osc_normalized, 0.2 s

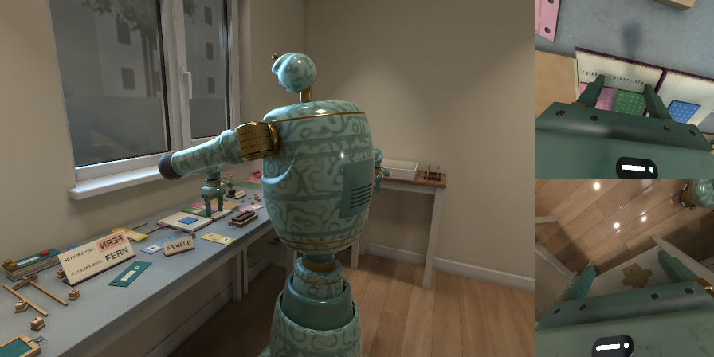R 165 -676 792, 0 0 -100, 0 100 0, 110. L 488 130 804, -1 0 -100, -29 96 0, 68. Base. Camera -590 801 1268, 71 -66 -24, -68 -74 0

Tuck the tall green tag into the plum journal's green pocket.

[0.000, 0.000, 0.000, 0.000, 0.000, 0.000, -1.00, -0.014, 0.005, 0.113, 0.000, 0.000, 0.000, -0.25, 0.000, 0.000, 0.000]
